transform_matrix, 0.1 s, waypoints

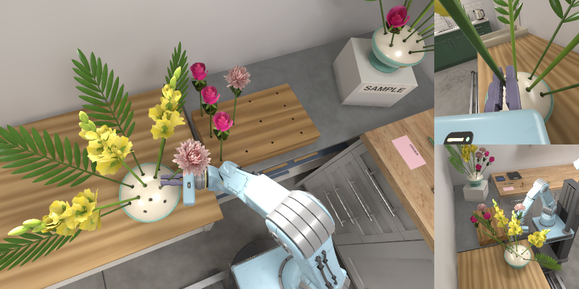R 495 334 1042, 31 95 4, 95 -31 1, 5. Base. Camera 269 315 1793, 34 -20 -92, -36 -93 7
matrix: -0.025 0.950 0.310 0.495 -0.031 -0.311 0.950 0.334 0.999 0.014 0.037 1.042; gripper: 0.005
base: 0.000 0.000 0.000

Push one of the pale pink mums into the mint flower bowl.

matrix: -0.008 0.948 0.317 0.498 -0.014 -0.318 0.948 0.339 1.000 0.003 0.015 1.031; gripper: 0.008
